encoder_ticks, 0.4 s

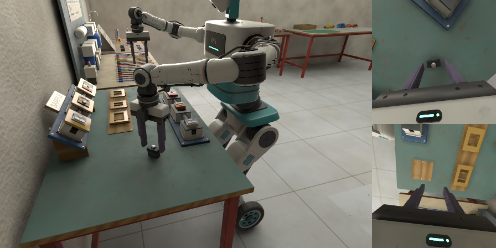R joints 88 71 -66 97 -88 111 -61, 428 -419 188, 0 0 -100, 100 -3 0, 62. L joints 97 49 -105 91 -85 80 -97, 501 282 50, 0 0 -100, -67 74 0, 68. Torso joints 270. Base. Camera 595 950 508, -27 -83 -49, -95 32 -1
3044,2853,1293,3155,1048,3313,1351,62,3155,2607,853,3088,1079,2964,949,68,270,0,0,2048

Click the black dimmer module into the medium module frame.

3044,2854,1293,3155,1048,3313,1351,62,3144,2606,850,3087,1071,2952,950,28,270,0,0,2048
